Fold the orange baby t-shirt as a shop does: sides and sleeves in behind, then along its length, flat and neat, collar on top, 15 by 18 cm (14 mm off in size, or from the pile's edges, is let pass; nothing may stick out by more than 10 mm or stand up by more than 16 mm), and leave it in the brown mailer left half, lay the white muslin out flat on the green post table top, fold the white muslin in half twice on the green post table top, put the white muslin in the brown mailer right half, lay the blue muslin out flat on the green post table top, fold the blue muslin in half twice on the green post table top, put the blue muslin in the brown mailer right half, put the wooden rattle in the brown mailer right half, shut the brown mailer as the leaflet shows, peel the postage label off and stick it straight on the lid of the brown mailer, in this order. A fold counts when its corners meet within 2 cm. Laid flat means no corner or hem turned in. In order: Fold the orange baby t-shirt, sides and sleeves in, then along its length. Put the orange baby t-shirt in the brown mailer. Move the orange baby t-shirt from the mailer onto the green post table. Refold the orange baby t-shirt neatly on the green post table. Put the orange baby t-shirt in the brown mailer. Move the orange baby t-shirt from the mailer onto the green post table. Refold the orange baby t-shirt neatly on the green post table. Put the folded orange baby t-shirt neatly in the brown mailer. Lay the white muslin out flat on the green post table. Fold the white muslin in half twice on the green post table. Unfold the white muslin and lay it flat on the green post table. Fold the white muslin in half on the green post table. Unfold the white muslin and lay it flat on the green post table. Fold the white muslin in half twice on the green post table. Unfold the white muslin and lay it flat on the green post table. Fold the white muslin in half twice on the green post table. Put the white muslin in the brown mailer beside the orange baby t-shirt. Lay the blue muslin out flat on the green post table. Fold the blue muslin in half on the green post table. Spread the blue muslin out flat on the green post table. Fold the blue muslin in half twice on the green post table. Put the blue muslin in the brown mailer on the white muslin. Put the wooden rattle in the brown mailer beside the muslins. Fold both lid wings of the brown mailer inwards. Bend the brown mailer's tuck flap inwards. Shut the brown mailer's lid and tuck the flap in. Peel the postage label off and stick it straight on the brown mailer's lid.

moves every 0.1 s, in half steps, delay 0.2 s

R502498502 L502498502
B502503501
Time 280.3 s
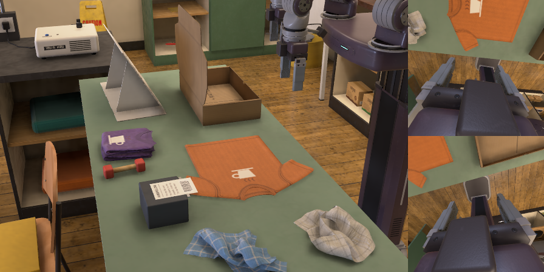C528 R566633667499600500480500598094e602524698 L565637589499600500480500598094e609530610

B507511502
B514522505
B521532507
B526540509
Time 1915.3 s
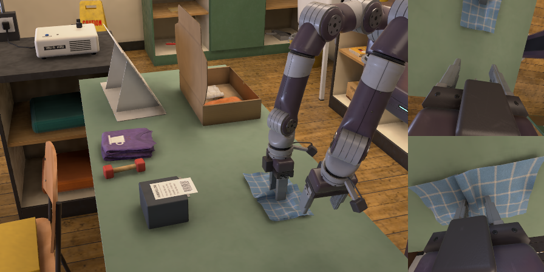C528 R554706547499600499477500597040e577586565 L569676490489592539597502524068e605564486

hold
hold
R503508506500500500497
hold
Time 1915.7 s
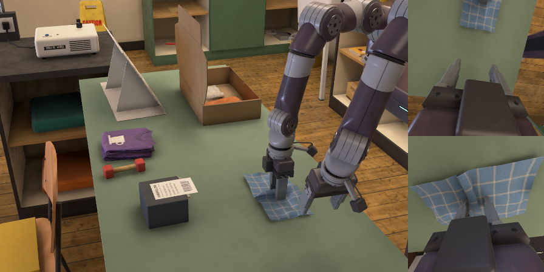C528 R554706547499600499477500597036e578586565 L568676490489592539597502524068e605564486

hold
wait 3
R505506503500500498496
R505502503
R503502506500500500497
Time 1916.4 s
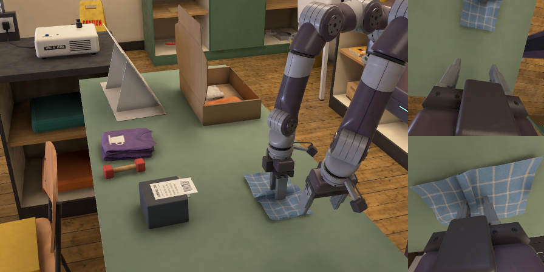C528 R554706547499600499477501597033e577586565 L569676490489592539597502524068e605564486

R505504503
R505506503
hold
hold
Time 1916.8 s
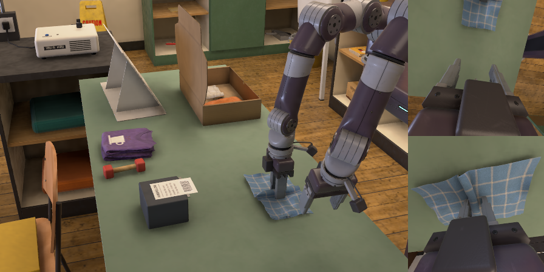C528 R554706547499600499477501597027e578586565 L568676490489592539597502524068e605564486

hold
R503508504500500500496
hold
R505506503
hold
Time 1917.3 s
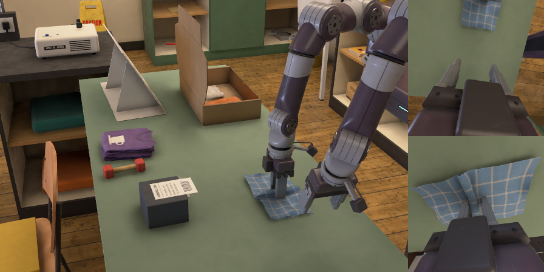C528 R554706547499600499477500597024e578586565 L569676490489592539597502524068e605564486

R503508504500502498496
hold
R503506504500500500500
hold
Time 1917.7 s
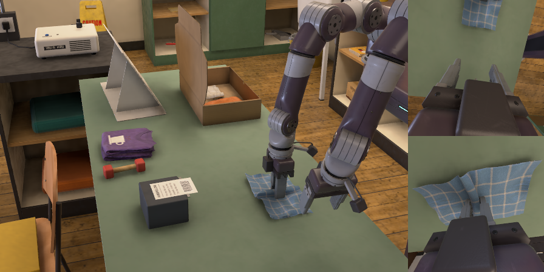C528 R554706547500600499478501598021e577586565 L569676490489592539597502524068e605564486

R503508504500500500496
hold
hold
R505506503
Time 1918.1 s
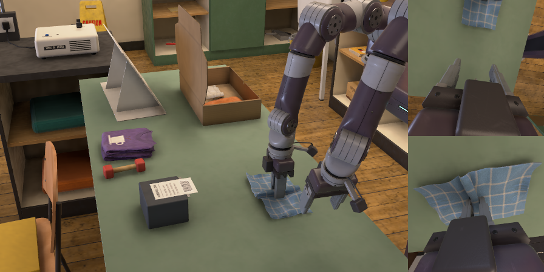C528 R554706547499600499478501597018e578586565 L569676490489592539597502524068e605564486

R505506503500500500495
hold
R503508506
hold
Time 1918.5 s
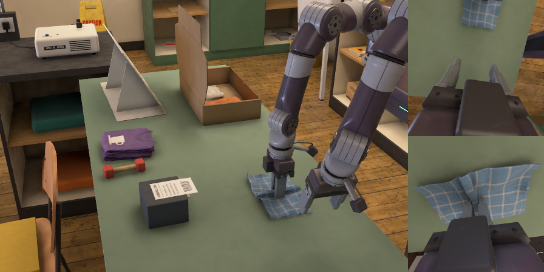C528 R554706547499600499478501597015e578586565 L569676490489592539597502524068e605564486

R503506506500500498495
hold
R503508504
hold
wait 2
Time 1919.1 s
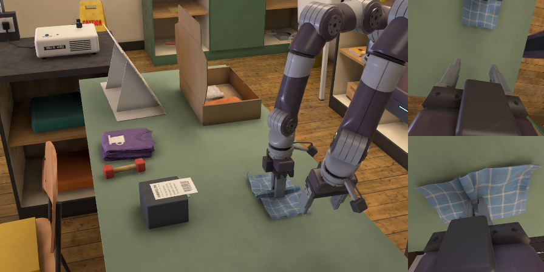C528 R554706547500600499478501597014e578586565 L569676490489592539597502524068e605564486

R503502506502500500490
R503498506
R503498504502500500494
R505498503500500500495
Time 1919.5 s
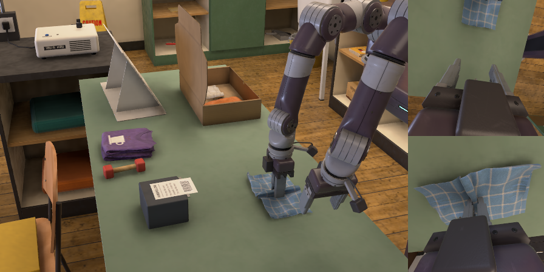C528 R554706547500600500478500597011e578586565 L568676490489592539597502524068e605564486

R505500503500500500495
hold
hold
hold
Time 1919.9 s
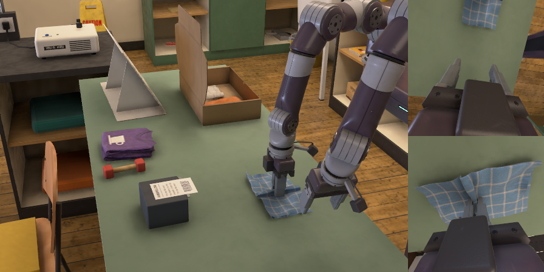C528 R554706547499600500478500597010e578585565 L568676490489592539597502524068e605564486

hold
R503498504
R503494504
R502490502
R500488502
R500486502
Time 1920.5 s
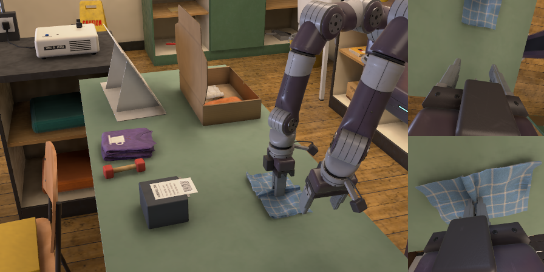C528 R554705547499600500478500597008e578584565 L568676490489592539597502524068e605564486

R501484504
R502482502
R502482502
R500484502
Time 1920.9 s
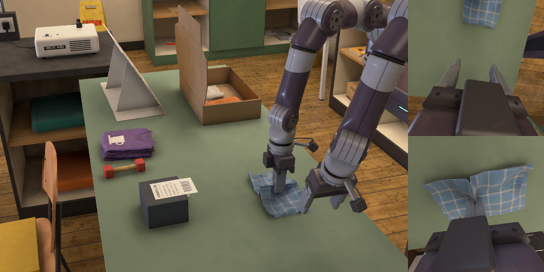C528 R554702547500600500478500597003e579581566 L568676490489592539597502524068e605564486

R500486502
R500488502
R502490502
hold
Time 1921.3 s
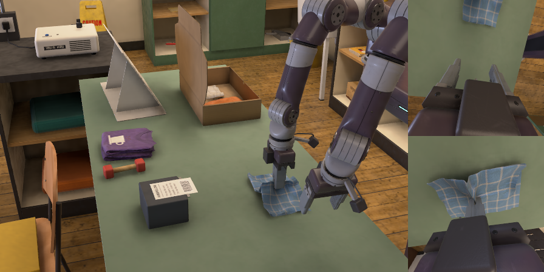C528 R554699547500600500478500597003e579579566 L568676490489592539597502524068e605564486

hold
hold
R500496502
R500492502
R500486502
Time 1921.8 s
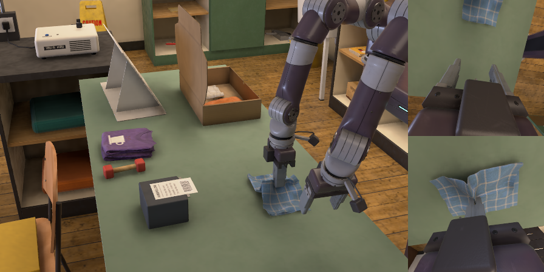C528 R554698547500600500478500597003e579578566 L568676490489592539597502524068e605564486

R500484502
R500484502
R500482502
R500480502
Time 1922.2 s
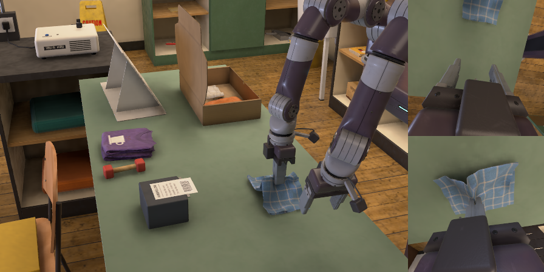C528 R554695547500600500478500597003e580576567 L568676490489592539597502524068e605564486

R502482502
R502484502
R500484502
R500486502
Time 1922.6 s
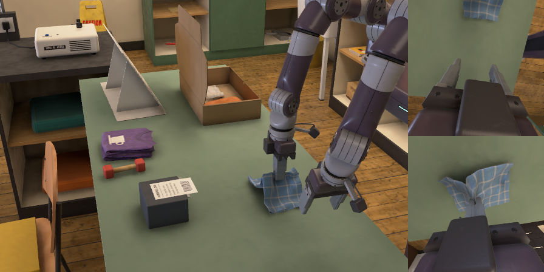C528 R554691547500600500478500597003e581573567 L568676490489592539597502524068e605564486

R500490502
hold
hold
R503498504
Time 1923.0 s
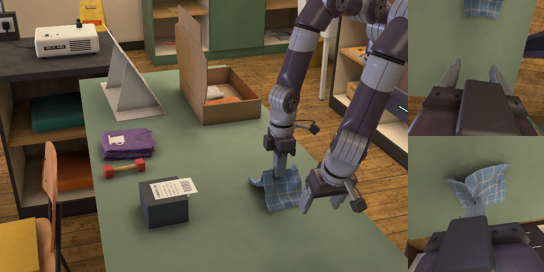C528 R554689547500600500478500597003e581571568 L568676490489592539597502524068e605564486

hold
hold
R500494502
R502488502
R502482502
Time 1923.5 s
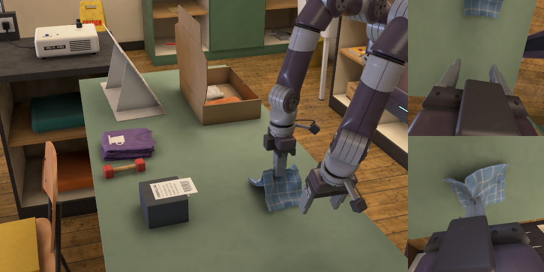C528 R554689547500600500478500597003e581571568 L568676490489592539597502524068e605564486

R502480502
R502478502
R502474502
R502474502
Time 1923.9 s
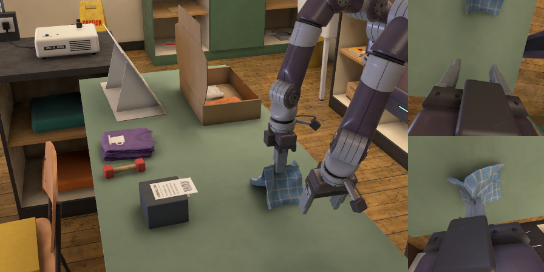C528 R554685547500600500478500597003e583568569 L568676490489592539597502524068e605564486

R502476500500498500500
R504476497
R507476495
R507478493
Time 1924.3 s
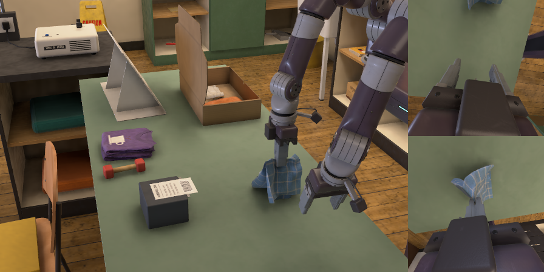C528 R554679546499600500477500597003e585564570 L568676490489592539597502524068e605564486

R507482493
R507486495
R503488495
R502494500500498500500
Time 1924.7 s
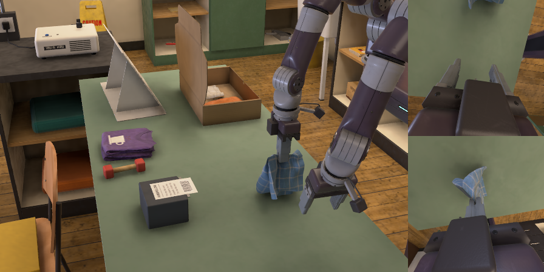C528 R556675544499600500477500597003e587561569 L568676490489592539597502524068e605564486

R502498502
hold
hold
hold
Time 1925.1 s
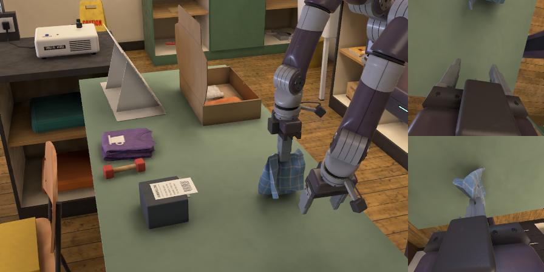C528 R556675544499600500476499597003e587561569 L568676490489592539597502524068e605564486

hold
hold
hold
hold
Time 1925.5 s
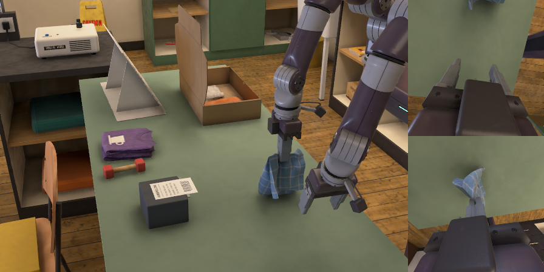C528 R556675544500600500476499597003e587561569 L568676490489592539597502524068e605564486

hold
hold
hold
hold
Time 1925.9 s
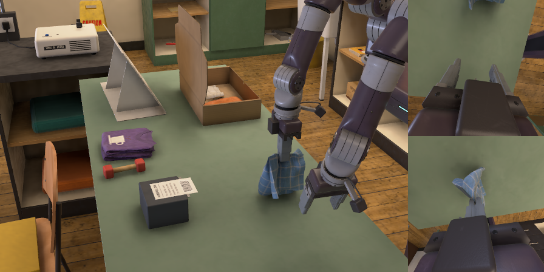C528 R556675544500600500476499597003e587561569 L568676490489592539597502524068e605564486

hold
hold
R501504504
R499510506
R500514508
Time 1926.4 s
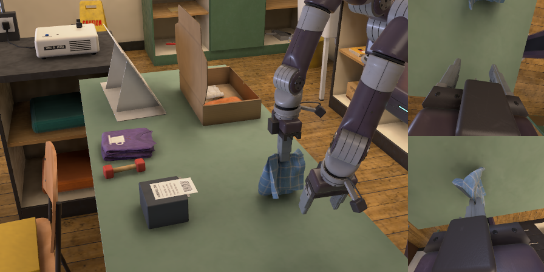C528 R556675544499600500476499597003e587561569 L568676490489592539597502524068e605564486

R498518511
R497522515
R497522519
R496518521
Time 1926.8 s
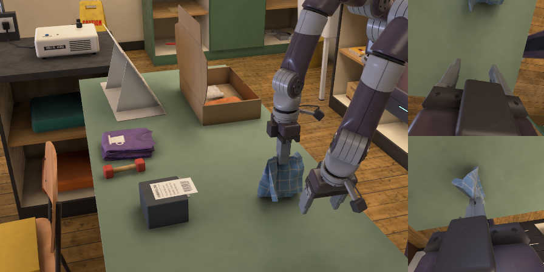C528 R555679545500600501476499597003e585564569 L568676490489592539597502524068e605564486

R497518525
R497520525
R496518523
R496516523
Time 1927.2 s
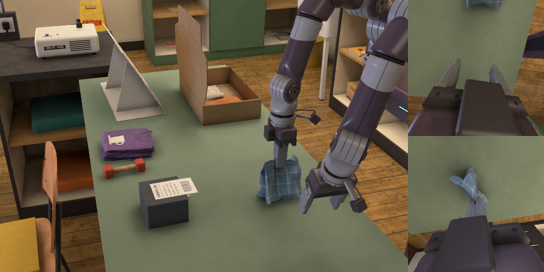C528 R554684550500600500476500597003e582567571 L568676490489592539597502524068e605564486

R497518525
R497518525
R497518525
R496518523
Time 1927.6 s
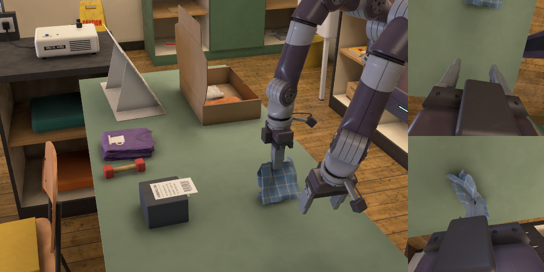C528 R553688555500600500476500597003e579569573 L568676490489592539597502524068e605564486

R496518523
R494518523
R496518523
R497518525
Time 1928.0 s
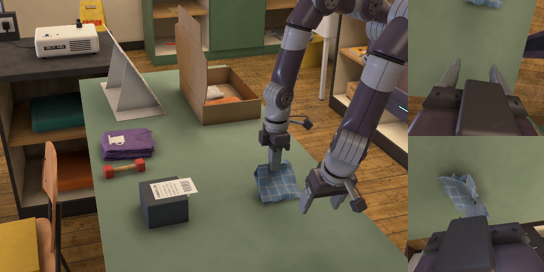C528 R551693560500600500476500597003e576573575 L568676490489592539597502524068e605564486

R495516525
R497516525
R497518525
R494518523
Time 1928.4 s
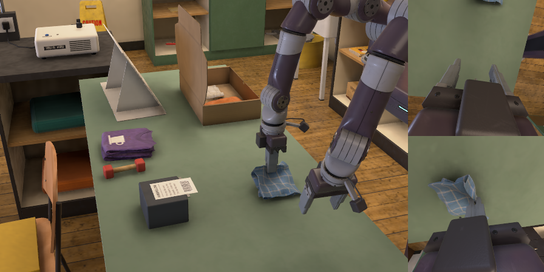C528 R550697565500600500476500597003e574576578 L568676490489592539597502524068e605564486

R495516525
R497514527
R497512525
R495508525
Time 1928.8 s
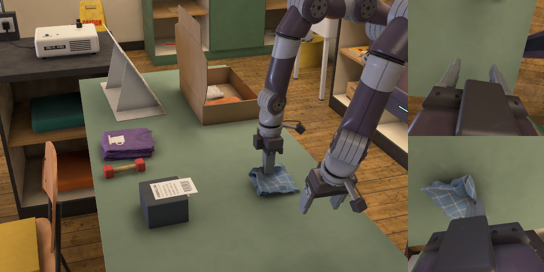C528 R549701570500600500476499597003e571579581 L568676490489592539597502524068e605564486

R497504525
R498502521
R499502514
R500500508
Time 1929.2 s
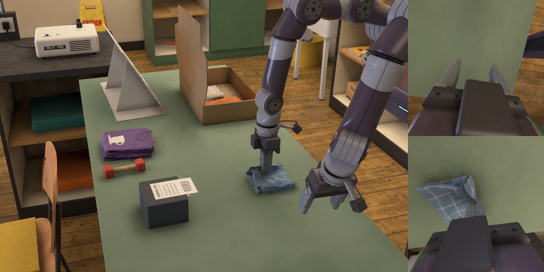C528 R548703575500600500476499597003e569580584 L568676490489592539597502524068e605564486

hold
hold
L501502514
L501506528500500500492
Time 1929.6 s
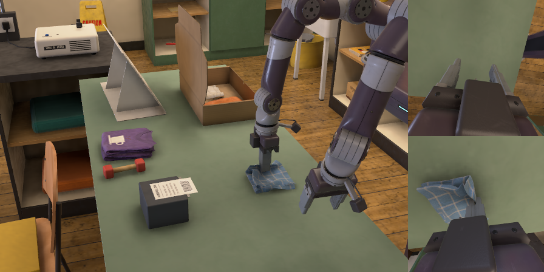C528 R547704577499600501476499597003e569580585 L568676490489592539597502524068e605564486

R500500502 L500510541
L499512549500500500493
L499514557
Re502502500 L500516563500500500492e478506533
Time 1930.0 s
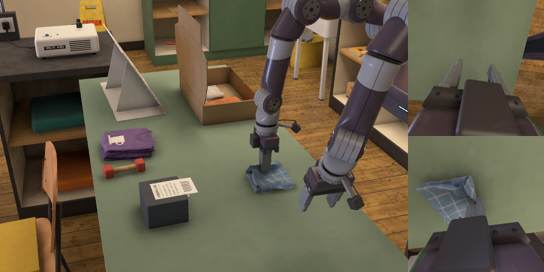C528 R547704577499600501476499597003e569580585 L568678497489592539597501524054e603564491

L500518565
L498518564500500500493
L498518564
L498518564500500502493
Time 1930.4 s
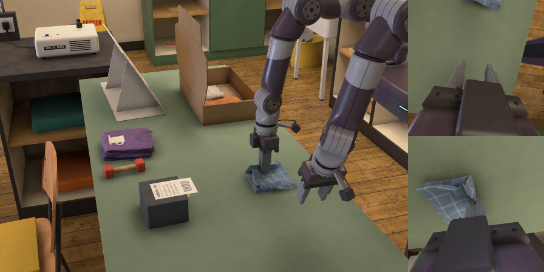C528 R547704577499600501476499597003e569581585 L567682511490592538597501524039e598566499

L500518563
L499520561500500502490
L499524559
L501526559502500500491
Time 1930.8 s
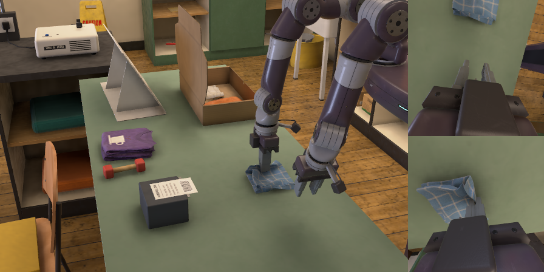C528 R547704577499600501476499597003e569580585 L566687525489592538597502524022e596570509

L501528559
L499530557500500502494
L501530551
L502528544500500500495
